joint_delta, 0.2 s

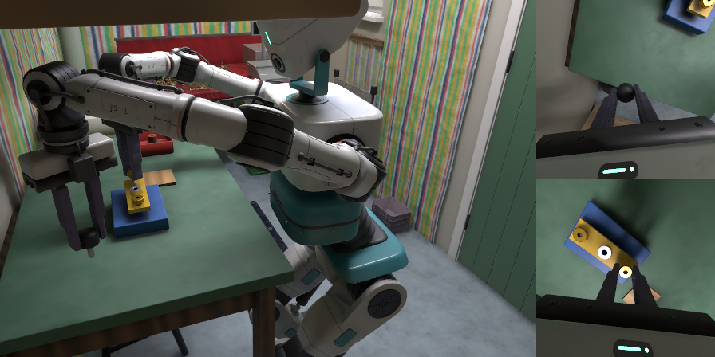R joints 111 19 -91 78 -71 100 -155, 492 -80 94, 0 0 -100, 57 -82 0, 26. L joints 125 29 -115 59 119 -100 -31, 559 261 144, 1 -1 -100, -83 -55 0, 35. Torso joints 214. Base. Camera 429 913 561, -25 -85 -46, -96 27 1

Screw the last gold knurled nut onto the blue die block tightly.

R498500502500498500494489 L501500500501500500500489 T501 B500500500
